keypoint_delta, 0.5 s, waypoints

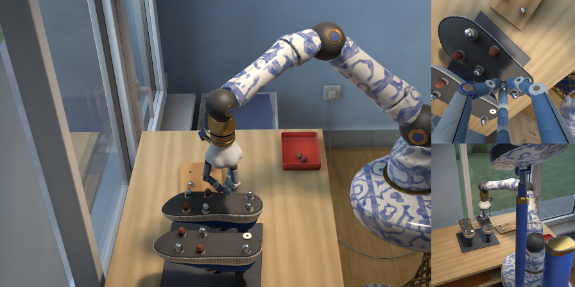R -34 1064 1224, 0 100 0, 99 0 10, 12, tips 0 -14 146, 13 7 146, -12 7 146. Base. Camera 1278, -3 60 80, 100 6 0

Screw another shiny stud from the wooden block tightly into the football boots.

R542501392514500497489500501t500511495i486491492m514492492 B500500500
